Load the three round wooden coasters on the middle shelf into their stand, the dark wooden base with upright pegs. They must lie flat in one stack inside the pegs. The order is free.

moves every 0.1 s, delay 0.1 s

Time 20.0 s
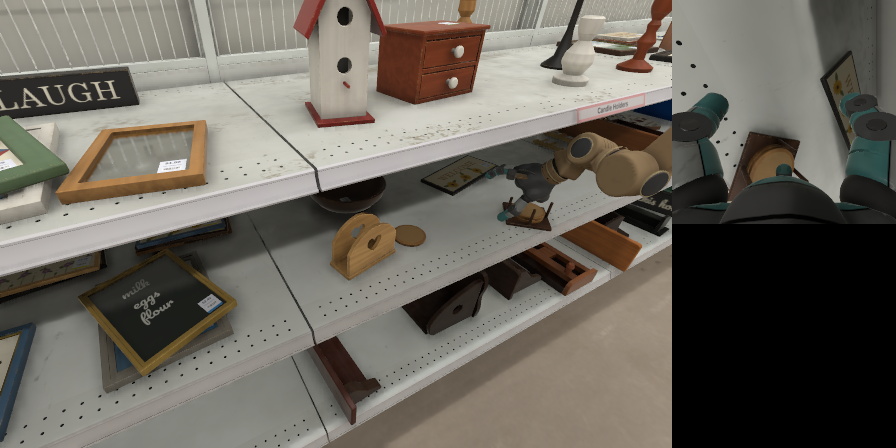C535 R613617445456577546536468588121t500429620i562536620m439535620e648497365

R450502486503488504500
R449503488503488504500
R449503489502488503500
R450504489502488503500
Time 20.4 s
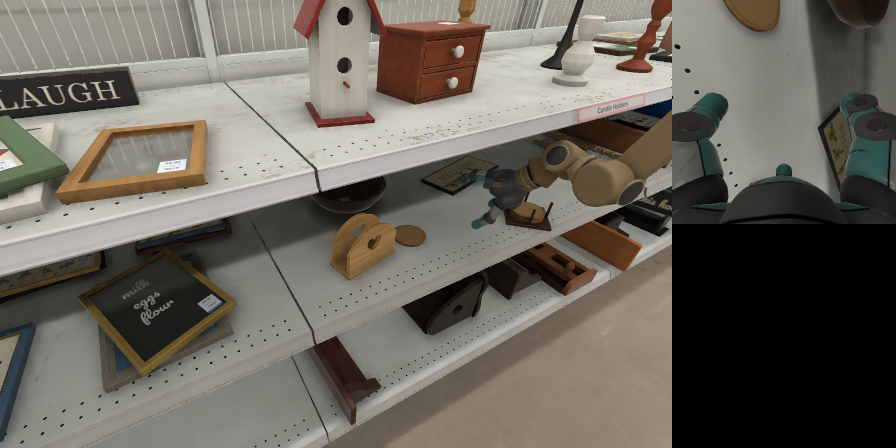C535 R592618440445573541522465591121t500429620i562536620m439535620e638501364

R449504489502488504500
R449504490502488504500
R449504490502488504500
R450504490501488504500
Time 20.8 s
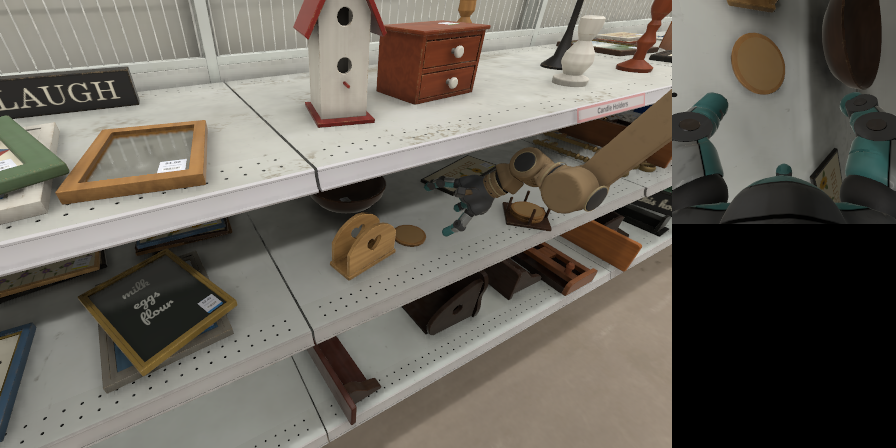C535 R570620436435569532507463593121t500429620i562536620m439535620e629507362

R452504491501488504500
R463503493501491504500
R477501496501494503500
R489500498
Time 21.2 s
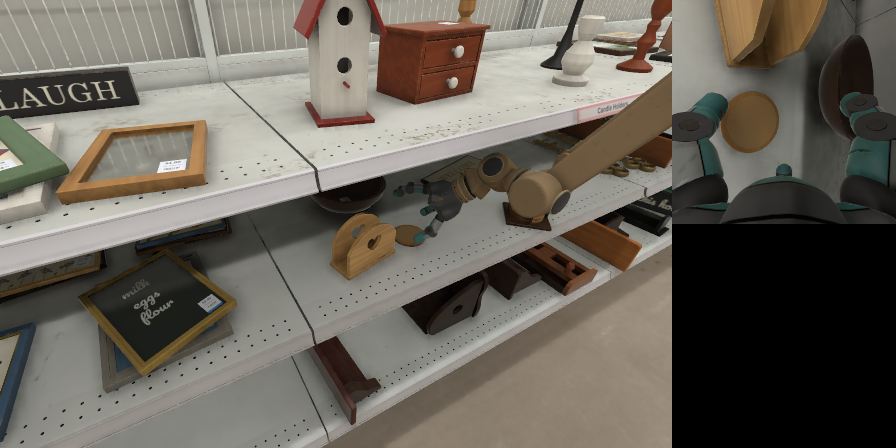C535 R552621432428565523495462592121t500429620i562536620m439535620e623513361

R495500499
hold
hold
hold
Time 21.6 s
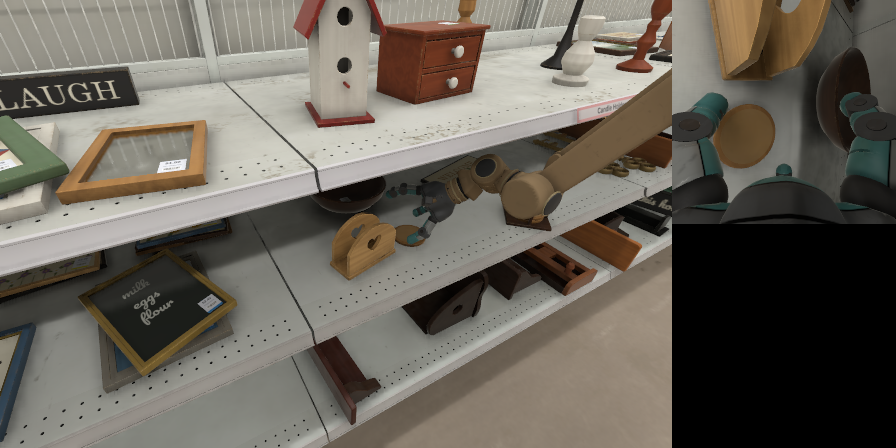C535 R550621432427564522494462592121t500429620i562536620m439535620e623514361

R500500500500499500500
R500501500t500501500i499500500m501500500
R500506500499500498500i498499500m502499500
R499512500499500495500t500505501i493496502m508496502
R499514500499500494500t500502500i499499500m502499500
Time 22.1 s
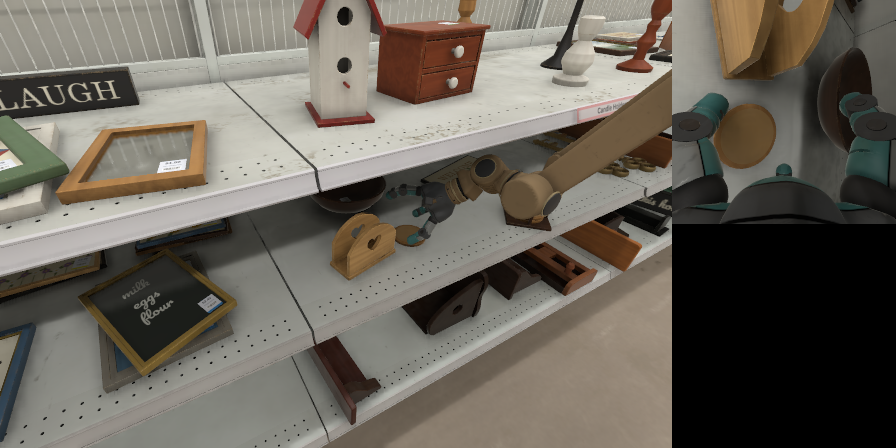C535 R550623432428566521493462592119t500430620i561535620m440535620e622516361

R499512500498500495500i499500500
R500509500499500496500t500504500i494497500m506497500
R501506500499500497500t500501499i500500499m500500499
R501503500t500503499i498499499m502499499
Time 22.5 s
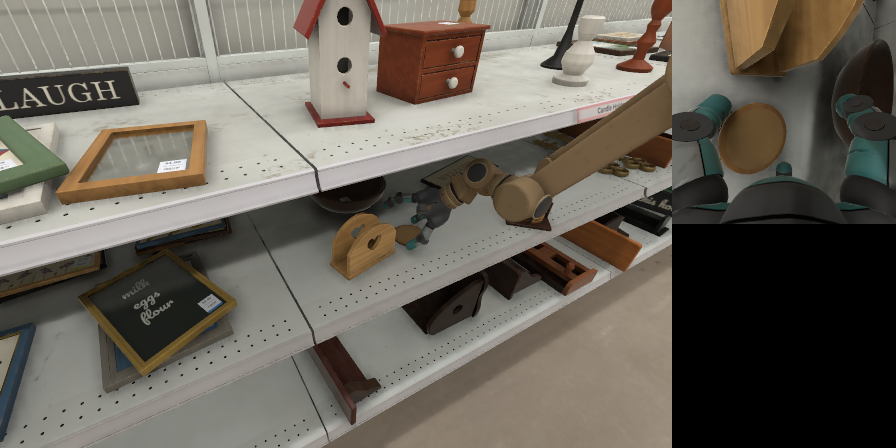C535 R549628432433571520490465593110t500434620i557533621m444532620e621519361

R501502500t500501500m501500500
Rt500506501i492496501m508495501
Rt500502500i499499500m501500500
Rt500504500i495497500m504497500
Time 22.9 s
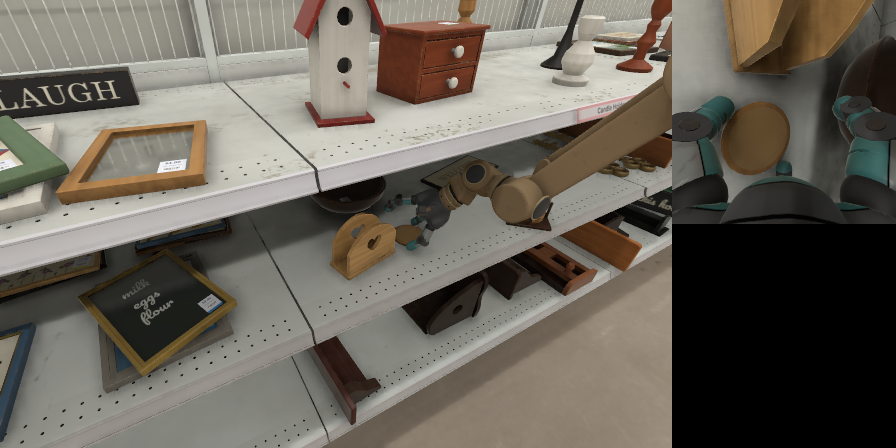C535 R549629432433572519490465593103t500437620i554531620m448530620e621519361

Rt500508500i491495500m508495500
Rt500500499i501500499m500500499
Rt500502499i500500499m501500499
Rt500504500i499499500m502499500
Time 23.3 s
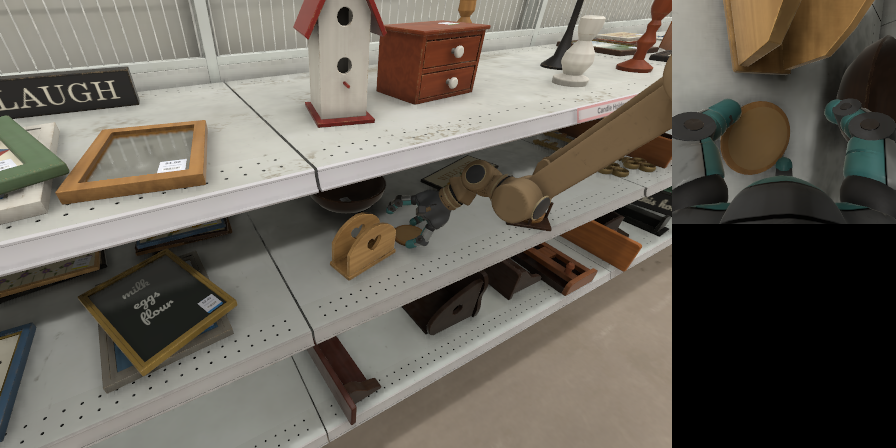C535 R549629432433572520490465593095t500441620i550529620m451528620e621519361

Rt500508500i496498500m504498500
Rt500505500i496497500m504498500
Rt500505500i496498500m504498500
Rt500505500i496498500m504498500
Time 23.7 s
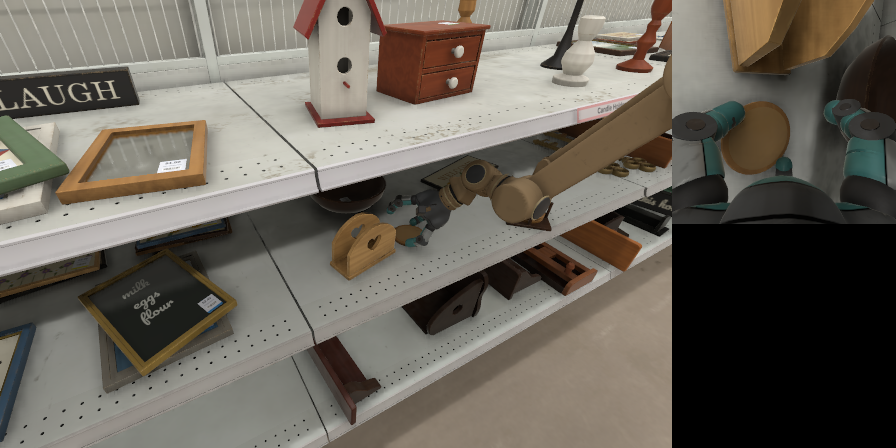C535 R549629432433572520490465593086t500447619i546527620m454527620e621519361

Ri496498500m504498500
Ri495497499m505497499
Rt500508499i490494498m512493498
Rt500513497i485491496m518490495
hold
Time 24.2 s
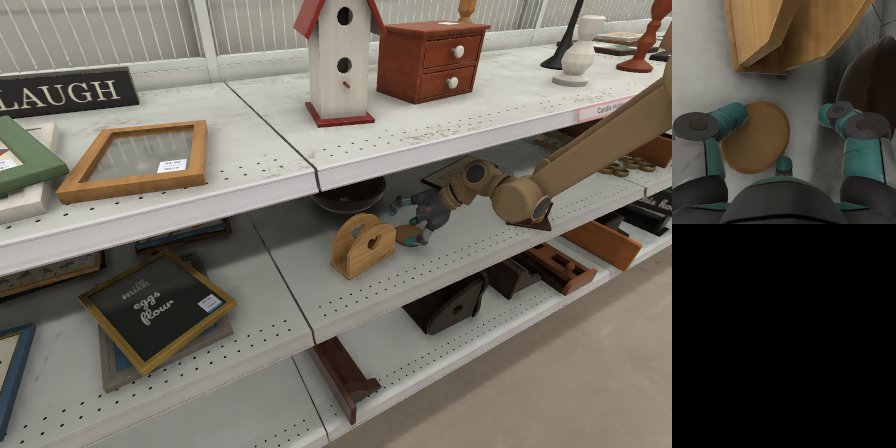C535 R549629432433572519490465593079t500448620i539523619m454527620e621519361

hold
Rt500512498i498499500m517490496
Rt500510498i503502501m514492497
Rt500508499i506504502m512493498
R502498500500501500500t500505499i508505502m509495498
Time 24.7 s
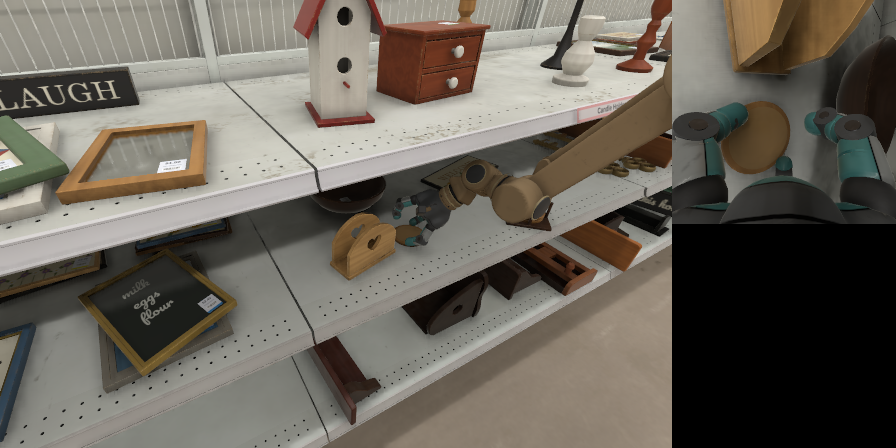C535 R549629432433572520490465593073t500449619i531518617m454527620e621519361

R507494501500503499500m508495499
R514489503500505499500t500506499i503502501m509495499
R523484505500507500500t500510498i497498499m513492497
R532482508500510500500t500512498i493496498m517490496
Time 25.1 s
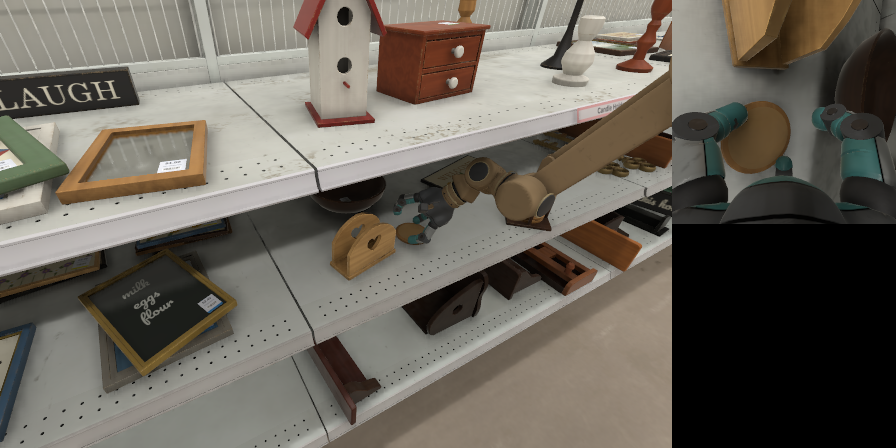C535 R554626433435572523495465594078t500448619i537522618m454527620e623513361

R541481510500512500500t500513498i492496498
R547483510500513500500i495497499
R548487511500512500500t500511498i499500500m515491496
R548490512500512500500t500510498i503502501m513492497
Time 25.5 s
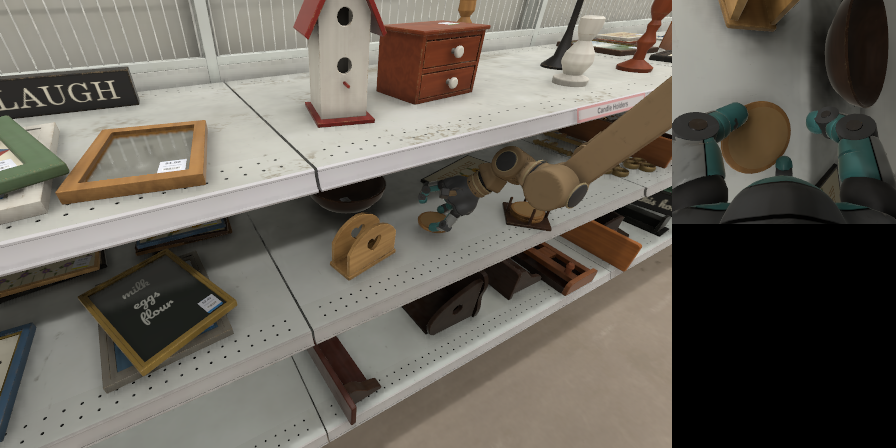C535 R571619437440572534511466593073t500448619i531518617m454527620e632503362

R549491512500512500500t500508499i506503502m511494498
R549492512500512500500t500506499i506504501m509495498
R549492513500512499500i505503501
R549492513500512499500i502501500m510494498
